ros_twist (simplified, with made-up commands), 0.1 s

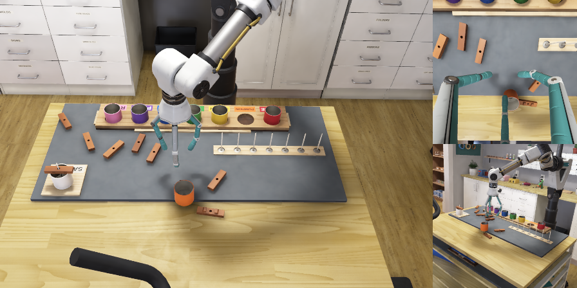R 54 -744 966, -1 1 -100, 97 -24 -1, 69, tips 0 -41 199, 35 21 199, -35 21 199. Base. Camera 334 -1473 1818, -15 67 -72, 97 26 3

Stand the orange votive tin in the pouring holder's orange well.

twist: {linear: {x: 0.104, y: -0.190, z: -0.033}, angular: {x: 0.00, y: 0.00, z: 0.00}}
gripper: {position: 0.069}
thumb: {thumb_x: 0.000, thumb_y: 0.000, thumb_z: 0.000}
index: {index_x: 0.000, index_y: 0.000, index_z: 0.000}
middle: {middle_x: 0.000, middle_y: 0.000, middle_z: 0.000}
cmd_vel: {linear: {x: 0.000, y: 0.000}, angular: {z: 0.00}}
